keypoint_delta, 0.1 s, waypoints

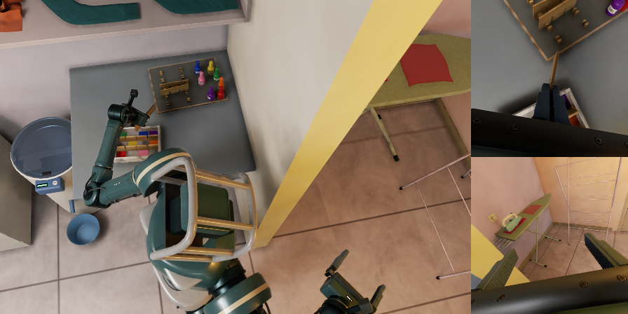R 387 949 123, 65 33 68, 71 5 -71, 110. L -294 1331 790, 27 85 46, 86 1 -52, 3. Base. Camera 1433, 6 91 42, 100 -6 0

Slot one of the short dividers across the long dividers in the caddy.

R500500500 L478501450463500522467501507 B500500500
